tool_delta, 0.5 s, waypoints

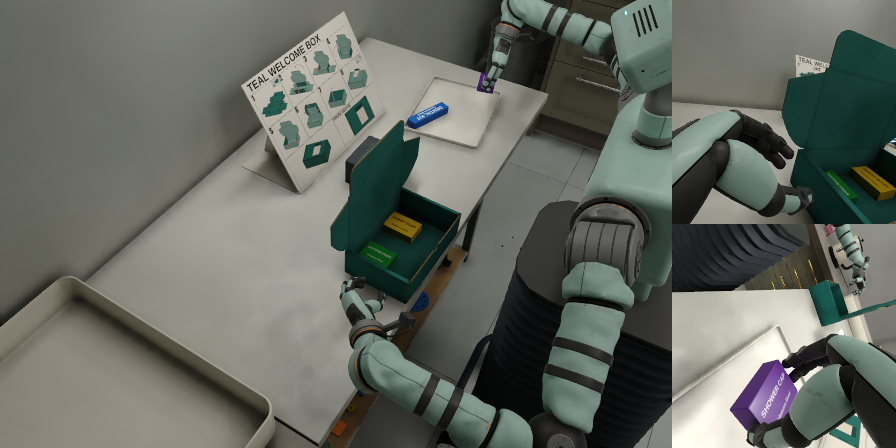R 424 916 1395, -26 96 8, -29 0 -96, 62, tips 13 6 104, 17 85 106, 3 75 105. L 63 894 657, 42 46 78, 81 18 -55, 31, tips 13 -17 105, 17 -61 105, 3 -61 105. Base. Camera 1860, 0 73 68, 100 0 0

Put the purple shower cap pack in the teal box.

R491598478501500505485t500503500i500500500m500497500 L500500500t500500500i500500500m500500500 B500500500
